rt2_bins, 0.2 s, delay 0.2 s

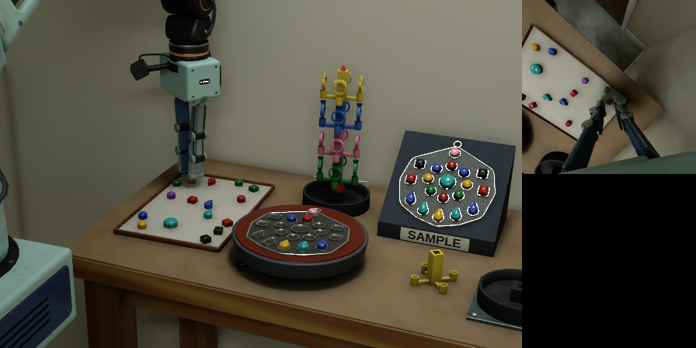R 674 20 40, -1 0 -100, 60 80 -1, 21. Base. Camera -563 -524 575, 88 30 -38, 33 -94 2

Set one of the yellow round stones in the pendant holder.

0 128 127 121 128 128 128 216 128 128 128
